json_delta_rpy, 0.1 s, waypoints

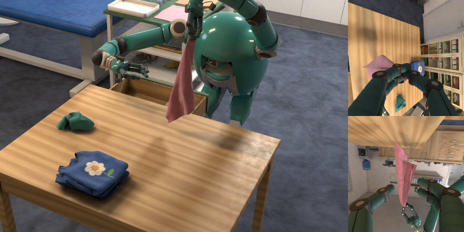R 612 -174 964, 11 99 -6, -99 10 -12, 45, tips 0 -32 146, 12 30 147, -12 30 147. L 630 66 1204, 63 23 -74, 78 -12 62, 0, tips 0 3 145, 12 2 145, -12 -6 148. Base. Camera 2229 759 1978, -76 -36 -55, -44 90 2

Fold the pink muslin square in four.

{"right": {"position": {"x": -1.1, "y": 0.6, "z": -0.4}, "rotation": {"roll": -0.5, "pitch": -0.2, "yaw": 0.0}, "thumb": {"thumb_x": 0.0, "thumb_y": -0.2, "thumb_z": 0.0}, "index": {"index_x": 0.0, "index_y": 0.2, "index_z": 0.0}, "middle": {"middle_x": 0.0, "middle_y": 0.2, "middle_z": 0.0}}, "left": {"position": {"x": -0.1, "y": 0.0, "z": 0.5}, "rotation": {"roll": -0.6, "pitch": 0.3, "yaw": -0.3}, "thumb": {"thumb_x": 0.0, "thumb_y": -15.7, "thumb_z": -9.2}, "index": {"index_x": 0.0, "index_y": 8.9, "index_z": -4.7}, "middle": {"middle_x": 0.0, "middle_y": 16.9, "middle_z": -8.7}}, "base": {"forward": -0.4, "left": 0.4, "turn_left": 0.0}}
